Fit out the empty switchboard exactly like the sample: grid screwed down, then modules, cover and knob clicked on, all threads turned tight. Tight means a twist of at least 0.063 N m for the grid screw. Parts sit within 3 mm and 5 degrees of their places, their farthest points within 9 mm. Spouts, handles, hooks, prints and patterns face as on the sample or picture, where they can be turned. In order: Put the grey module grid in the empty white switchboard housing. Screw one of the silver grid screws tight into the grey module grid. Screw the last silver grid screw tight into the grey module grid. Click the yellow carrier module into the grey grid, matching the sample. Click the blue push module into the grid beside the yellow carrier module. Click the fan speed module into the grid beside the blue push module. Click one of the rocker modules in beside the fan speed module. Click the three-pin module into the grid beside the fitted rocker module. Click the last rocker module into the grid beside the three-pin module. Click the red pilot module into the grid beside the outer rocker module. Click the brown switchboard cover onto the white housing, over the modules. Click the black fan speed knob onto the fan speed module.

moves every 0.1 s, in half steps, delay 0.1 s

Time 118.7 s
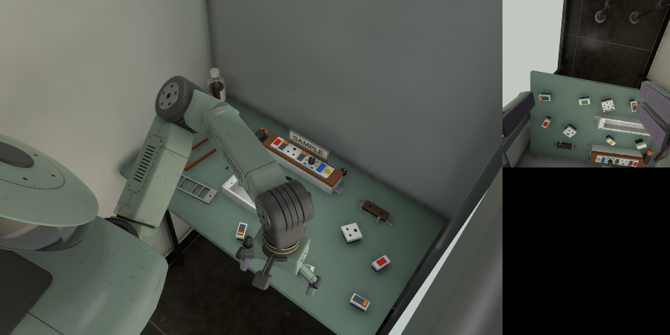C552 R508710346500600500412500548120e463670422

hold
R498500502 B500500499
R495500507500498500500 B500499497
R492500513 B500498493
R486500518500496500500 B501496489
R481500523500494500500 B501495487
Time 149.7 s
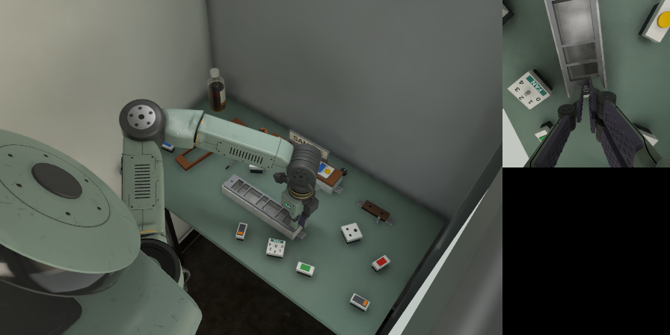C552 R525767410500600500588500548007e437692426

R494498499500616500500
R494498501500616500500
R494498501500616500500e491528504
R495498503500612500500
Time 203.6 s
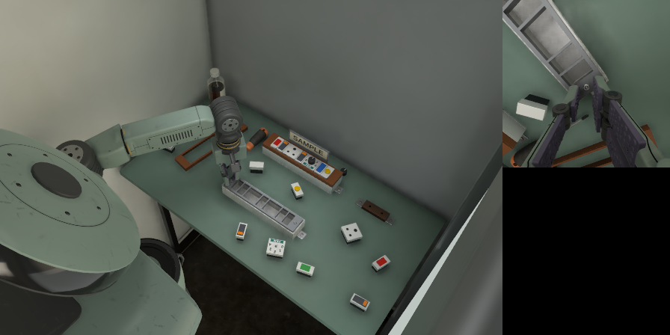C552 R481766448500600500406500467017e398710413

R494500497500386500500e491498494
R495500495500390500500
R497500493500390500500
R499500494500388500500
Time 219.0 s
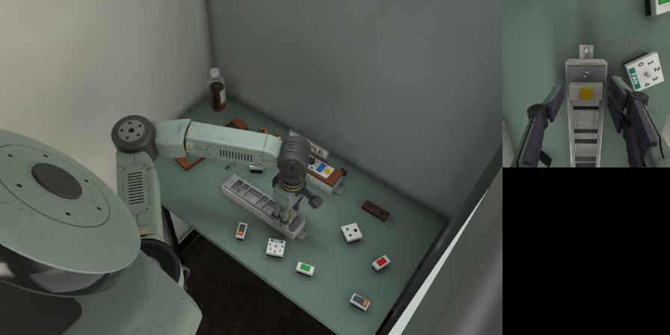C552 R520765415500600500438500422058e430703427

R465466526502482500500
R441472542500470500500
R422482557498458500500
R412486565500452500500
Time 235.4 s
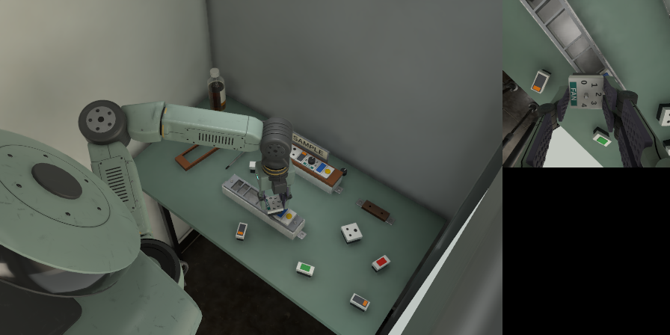C552 R509753418500600500595500531042e419685419

R499506524502432500500
R498516520502440500500
R498520512500464500500
R499520504500486500500
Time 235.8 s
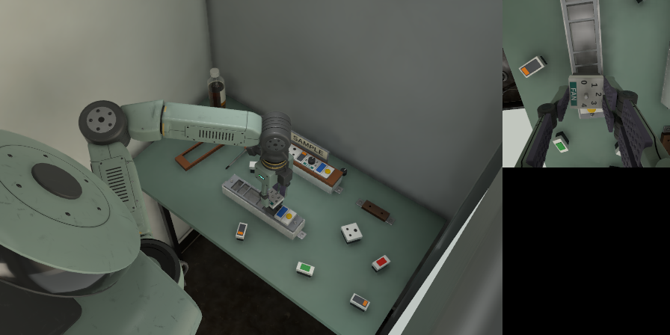C552 R509755423500600500565500576042e419684419

R500512500
R500504500
hold
hold
R502506500
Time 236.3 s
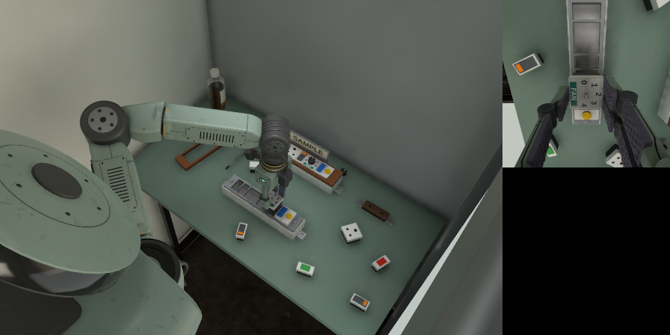C552 R509758424500600500563500578042e420685419

R502514500
R500520500
R500522500500498498500
R500522500
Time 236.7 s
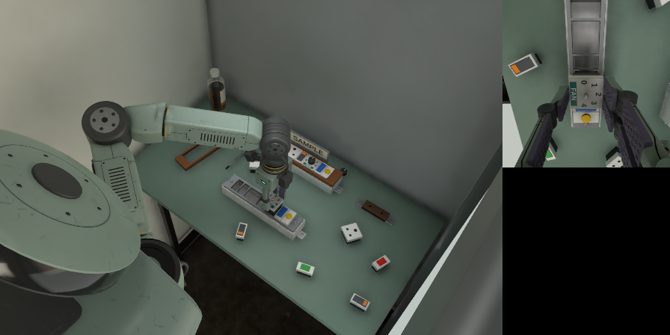C552 R509761424500600500563500578042e420686420

R500524500500500500500
R500524500
R500524500
R500518500
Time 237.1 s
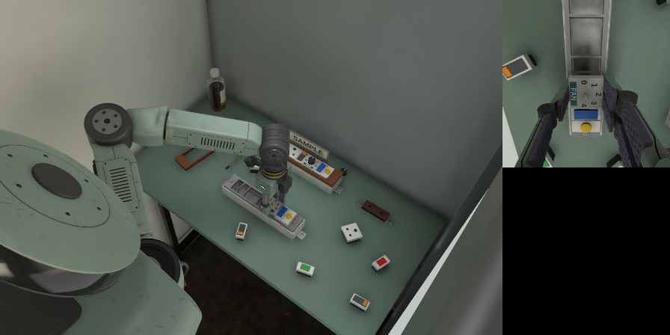C552 R509766424500600500563500578042e420688421

R500522500
R500526500
R500530500
hold
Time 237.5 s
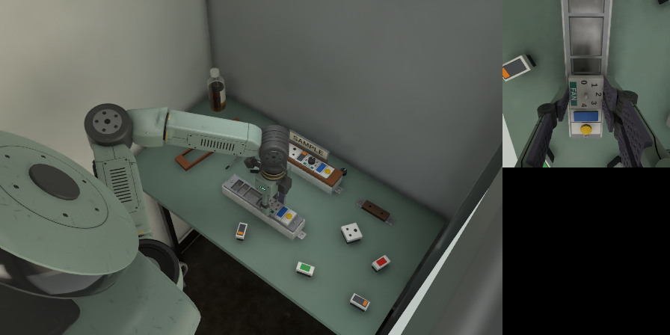C552 R509766423500600500563499578042e420688421

hold
hold
R500520500
R500514500
R500506500
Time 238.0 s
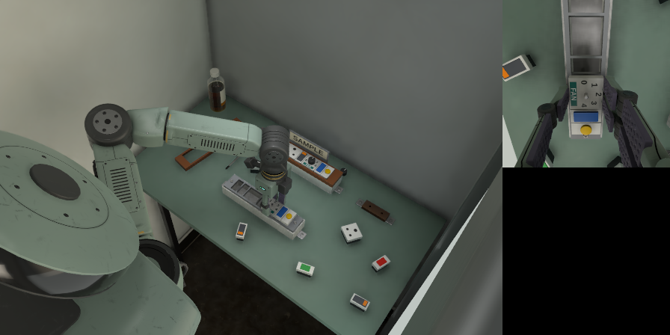C552 R509766423500600500563500578042e420688421

R500498500
hold
R500498500500500500516
hold
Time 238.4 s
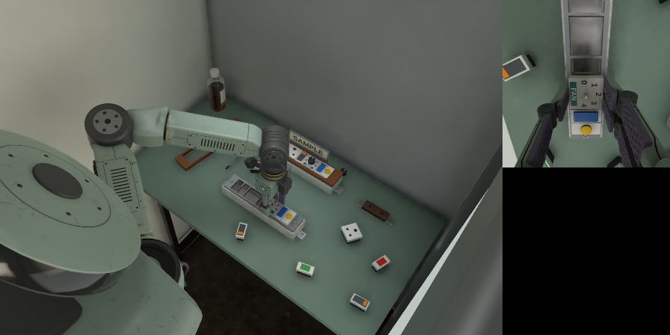C552 R509766423500600500563500578042e420688421

hold
hold
hold
hold
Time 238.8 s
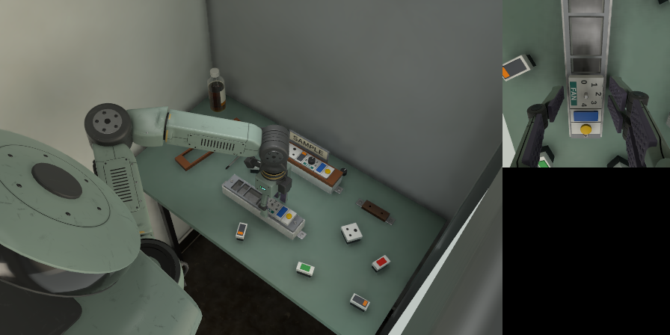C552 R509766423500600500563500578058e420688421

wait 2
R500490500
R502478498500502500500
R510464490500508500500
R519458475500516500504
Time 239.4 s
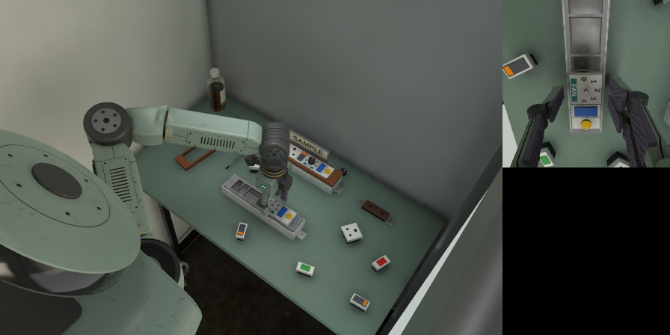C552 R510763423500600500564500577058e420687420

R537470454500530502500e537498511
R555488435500544502500e557506519
R568498421500554500500
R573500414500558500500
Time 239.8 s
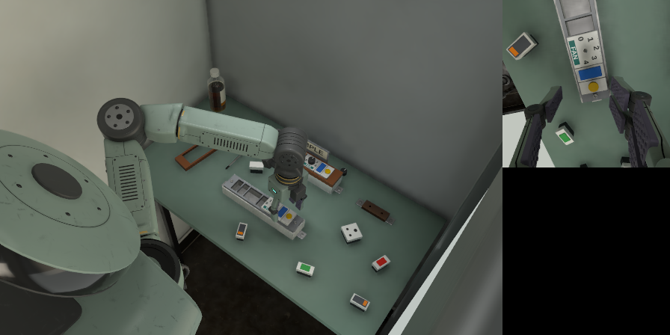C552 R521757409500600500585500553062e432685423

R576500411498560500500
R576500411498560500500
R576500412500560500500
R576500412500560498500
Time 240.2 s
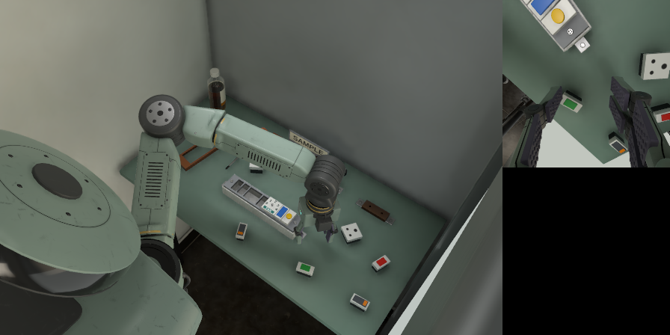C552 R538757390499600500600501509062e456686425

R576500411498562498500
R578500411498562500500e612520480
R571502416500556500500e604520475
R563504424500550498500
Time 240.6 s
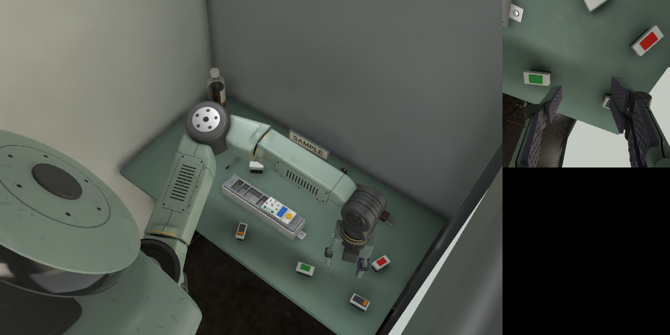C552 R552757372499600500595501469062e474689422

R547516444498538498500
R531528463498524498500
R516530481500512498500
R505522495500504500500
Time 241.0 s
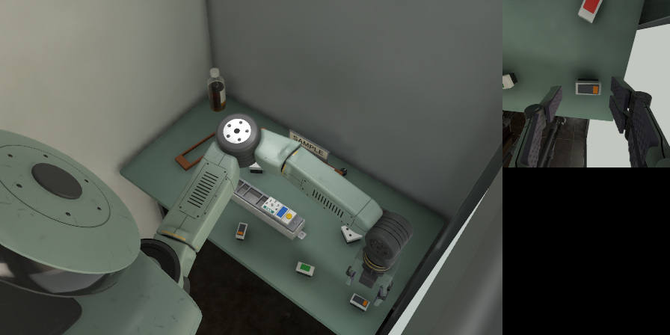C552 R562762361500600500584500446062e491693416

R500512500
hold
hold
hold
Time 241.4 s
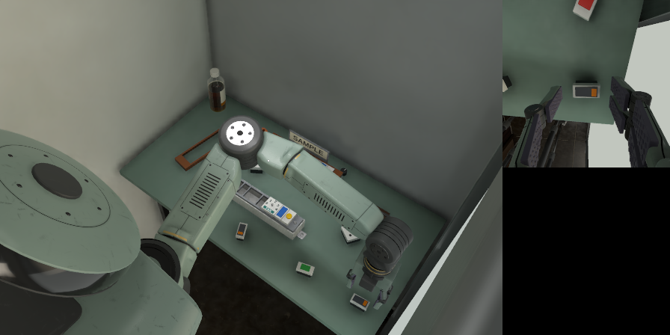C552 R562764361500600500584500445062e491694416

R500508500
R500518500
R500526500
R500530500
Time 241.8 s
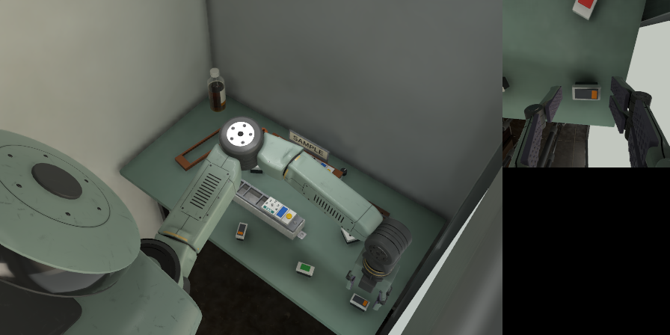C552 R562766361500600500584500445062e491695416

R500528500
R500520500
R500512500
hold
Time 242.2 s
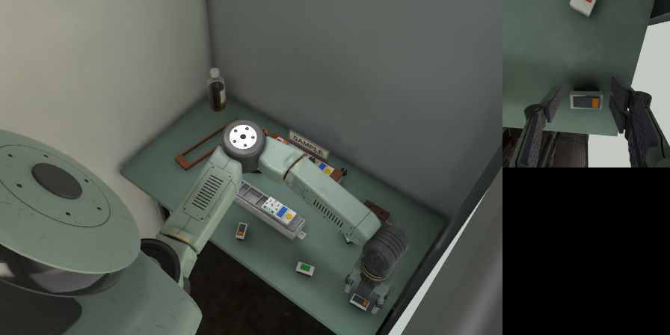C552 R562772361500600500584500445062e492698417

hold
R500498500500500500469
hold
R500500500
hold
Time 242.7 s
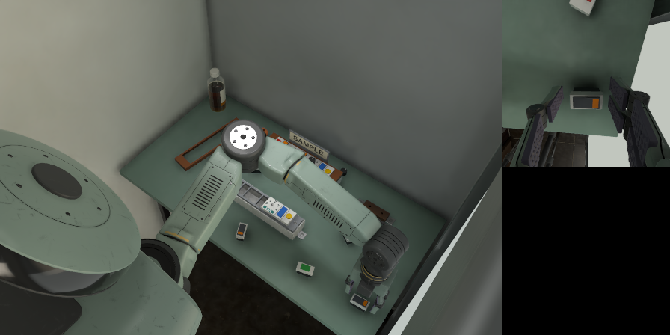C552 R562772361500600500584500445056e492698417

hold
hold
hold
hold
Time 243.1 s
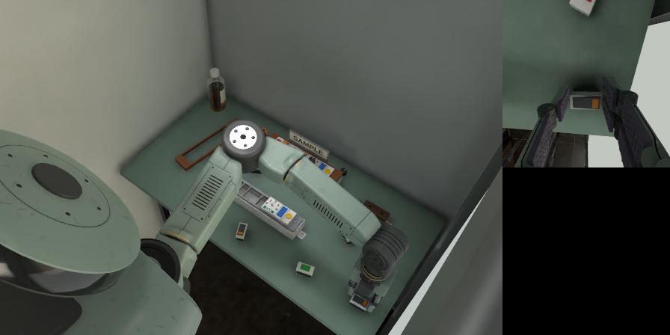C552 R562772361500600500584500445042e492698417

hold
hold
hold
hold
